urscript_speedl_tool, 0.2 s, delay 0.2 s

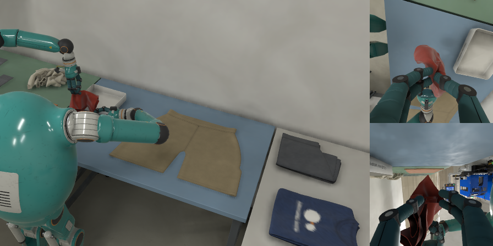R -354 1181 1595, -97 19 18, -18 1 -98, 28, tips 0 -23 145, 12 22 147, -12 22 147. L -427 1068 1619, 17 99 -4, 18 1 98, 0, tips 0 12 145, 12 -5 145, -12 -4 146. Base. Camera 2093, 5 60 80, 100 -9 0

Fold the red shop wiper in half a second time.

speedl(in_tool([-0.042, 0.001, -0.002, 0.00, 0.00, 0.00]), a=5) # right
rq_move(197) # right
set_thumb([0.000, 0.000, 0.000]) # right
set_index([0.000, 0.000, 0.000]) # right
set_middle([0.000, 0.000, 0.000]) # right
speedl(in_tool([0.000, 0.000, 0.000, 0.00, 0.00, 0.00]), a=5) # left
rq_move(255) # left
set_thumb([0.000, 0.000, 0.000]) # left
set_index([0.000, 0.000, 0.000]) # left
set_middle([0.000, 0.000, 0.000]) # left
set_base([0.000, 0.000, 0.00])
